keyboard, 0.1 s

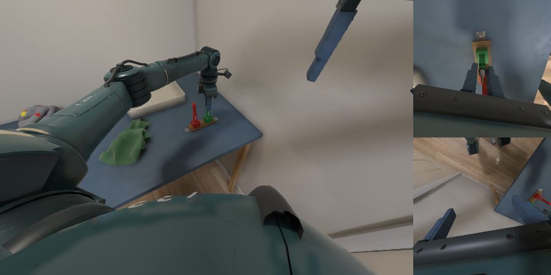R 203 94 177, 0 100 0, -94 0 34, 110. L 7 427 551, -1 100 0, 18 0 -98, 18. Base. Head 20 50. Camera 534, 0 77 64, 100 0 0

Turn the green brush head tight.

L> a1 r1 x11
